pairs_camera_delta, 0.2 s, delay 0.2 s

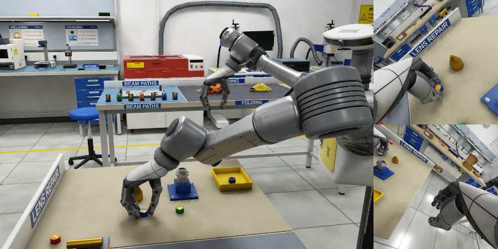R 106 -70 1210, 0 96 28, -100 2 -6, 30, tips 15 28 134, 25 74 135, 7 74 135, -11 75 131. L -113 217 839, 0 96 28, 100 0 -1, 18, tips 15 -32 134, 25 -66 136, 7 -65 135, -11 -62 132. Camera 1282, 0 -96 -28

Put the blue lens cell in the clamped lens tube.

R: position x=+0 y=+0 z=+0 grip=+1 thumb thumb_x=+0 thumb_y=+0 thumb_z=+0 ring ring_x=+0 ring_y=+0 ring_z=+0 | L: position x=+0 y=+0 z=+0 grip=-17 thumb thumb_x=+1 thumb_y=-8 thumb_z=-1 index index_x=+0 index_y=+5 index_z=-1 middle middle_x=+0 middle_y=+1 middle_z=+0 ring ring_x=+0 ring_y=+2 ring_z=+0
